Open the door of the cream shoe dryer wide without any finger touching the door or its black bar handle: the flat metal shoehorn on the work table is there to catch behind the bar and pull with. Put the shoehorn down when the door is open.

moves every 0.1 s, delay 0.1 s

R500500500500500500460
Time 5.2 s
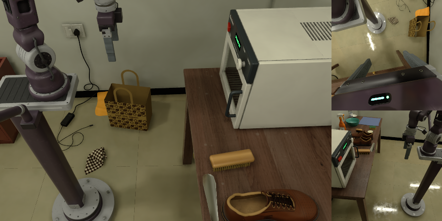C548 R460641450500600500495500600110e417537424

R505501497500503500460
R513504493500509500460
R525507487500517499500
R536510481500524498460
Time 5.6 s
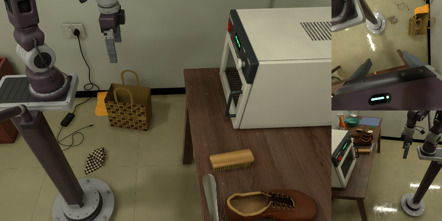C548 R464642448500600500507500600085e420537426

R544512476499529498478
R550513473499532498500
R553514471499534498500
R554514470499536498500
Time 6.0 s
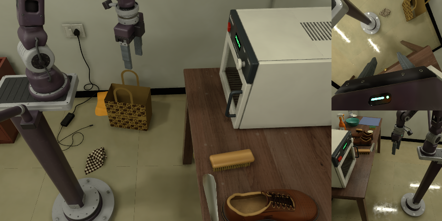C548 R483647438501600500546500589063e434541431

R553514470498536498500
R553514470498536498500
R553514470498535498500
R553514470498535498500
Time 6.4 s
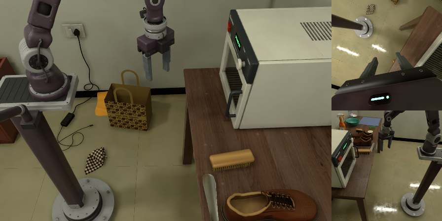C548 R503653427501600497582501557063e452550435

R552514472498534498500
R550514473498533498500
R542512477498528498500
R533509482498522498500
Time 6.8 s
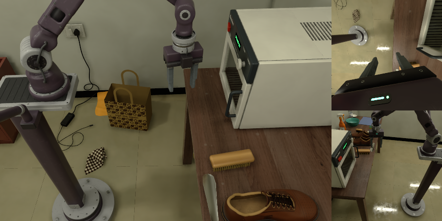C548 R522658416500600494599501517063e469563435

R521505489499513499500
R510502495500506499500
hold
hold
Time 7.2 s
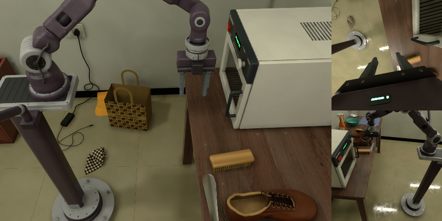C548 R527659413500600494600500505063e473567434

R502504492
R505510481499499500500
R508517467
R510521458498499500500
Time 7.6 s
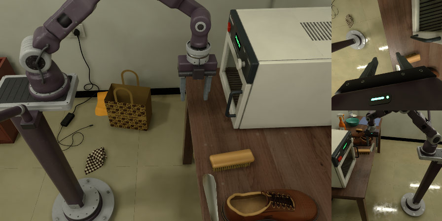C548 R529663407500600493600501506063e476570430

R511524451498499499500
R512525448
R512526447499498499500
R512526447498498500500
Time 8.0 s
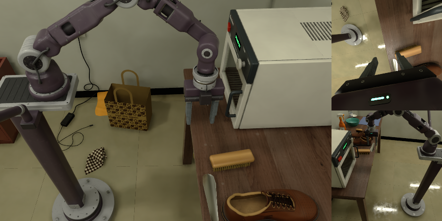C548 R534672387500600491600500507063e483579418

R513526447498498499500
R513526447498499499500
R512526448498499499500
R511524452498499499500
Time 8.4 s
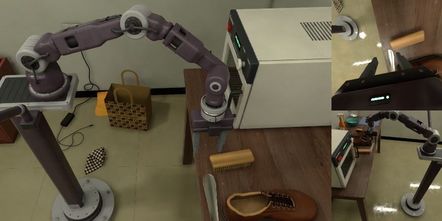C548 R539682367500599489600501509063e489594404

R510520460
R508515470499499499500
R505508484
hold
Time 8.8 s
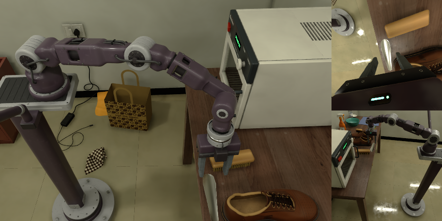C548 R541689355501599489599500510063e490607395

hold
hold
R500511500
R500523500
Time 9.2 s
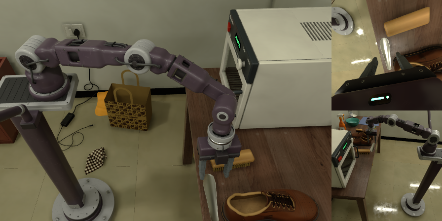C548 R542690355501599488599500510063e490607395

R500536500501499500500
R500540499
R499537499501499500500
R500527499
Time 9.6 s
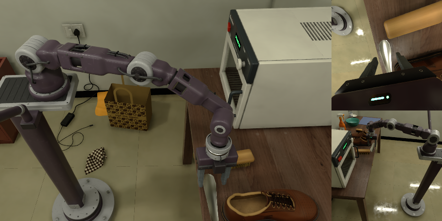C548 R541704355501599489599500511063e491618393

R501519500
R501513500
R500507500
R500503500
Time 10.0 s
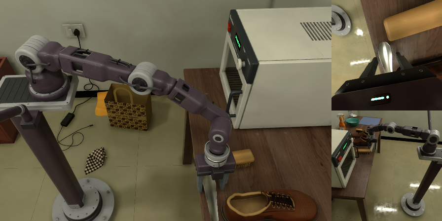C548 R542710355501599489599500512063e490623392

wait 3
R500500500500500500460
R500500500500500500460
R500500500500500500460
hold
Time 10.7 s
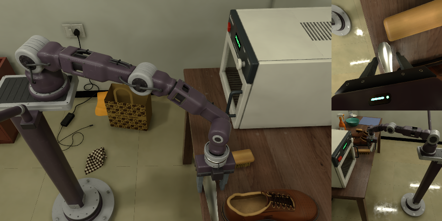C548 R542710355501599489599500512060e490623392

R500500500500500500460
R500500500500500500490
R500500500500500500490
R500500500500500500490
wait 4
R500489500
R500476500
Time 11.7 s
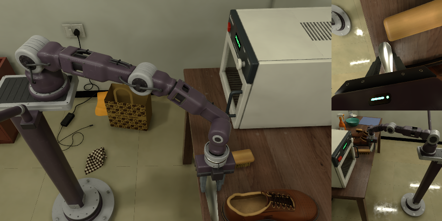C548 R542710355501599489599500512041e490622392

R500462500
R500455501
R500451501500498500500
R500452501500495500500
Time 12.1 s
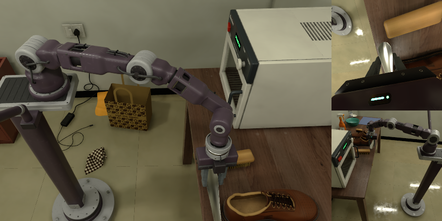C548 R542695355502599489599499512041e490608394

R501460503499486501500
R504469506498476501500
R505482509498469501500
R505490509498467500500
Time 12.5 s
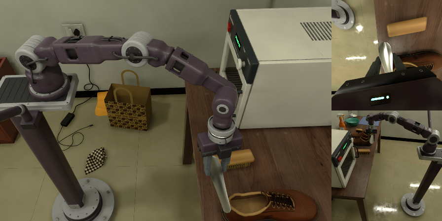C548 R543680356504599488594500534041e488598396

R505496509498467500500
R505497509498467499500
R506497510498467499500
R505497510499467500500
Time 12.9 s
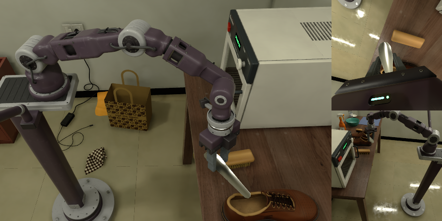C548 R544679360510599489570501572041e486592397

R505497509499467501500
R505497509498468500500
R505498509498468500500
R504498510498467501500
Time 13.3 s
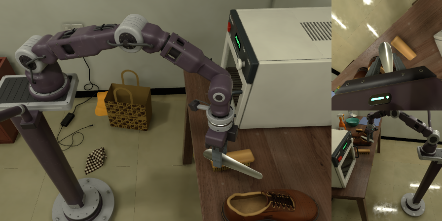C548 R547677364514599492532503595041e485589396

R504499509497467502500
R504499509496468502500
R505499509496468501500
R504499509496468501500
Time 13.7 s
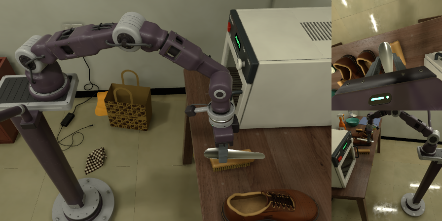C548 R548677367515599494488508599041e485589395

R504500508495468501500
R504500508494468501500
R505500508493468501500
R505500509492468500500
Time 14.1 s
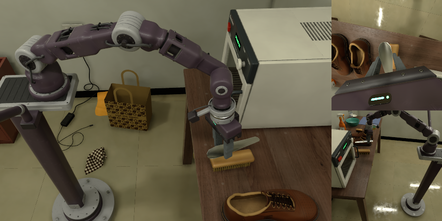C548 R550677371516598493447514584041e484588395

R505501509492468499500
R505501509492468498500
R506501508493468498500
R508501509493468497500
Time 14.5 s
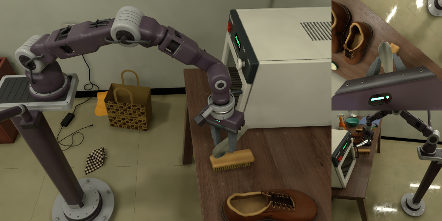C548 R552677374521597491417523551041e483585396

R513502510494469496500
R519504511496471495500
R521506509498477496500
R519505507499484497500
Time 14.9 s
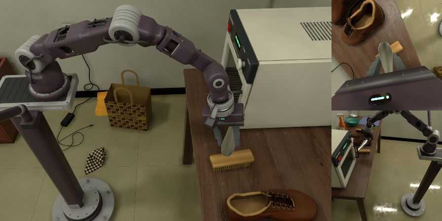C548 R557679378529596494405529512041e483587393

R512503504500492498500
R505501501500497498500
hold
hold
